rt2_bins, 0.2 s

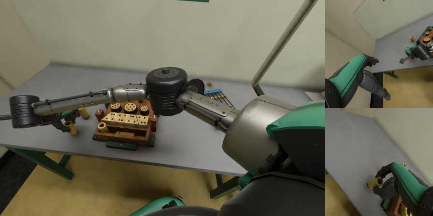R 530 132 68, -1 2 -100, 97 -24 -2, 23, tips 15 29 124, 23 68 125, 6 67 125, -10 43 56, -22 41 51. L 410 331 396, 0 0 -100, -99 16 0, 96, tips 15 12 123, 21 -106 124, 4 -106 125, -13 -107 122, -28 -104 102. Base. Head -28 43. Camera 114 -38 505, 58 -34 -74, -46 -88 4

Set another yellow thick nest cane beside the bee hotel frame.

0 128 128 127 128 128 128 233 128 128 128 128 128 128 128 128 128 128 128 128 128 128 128 128 128 128 128 128 128 0 128 128 128 128 128 128 128 128 128 128 128 128 128 128 128 128 128 128 128 128
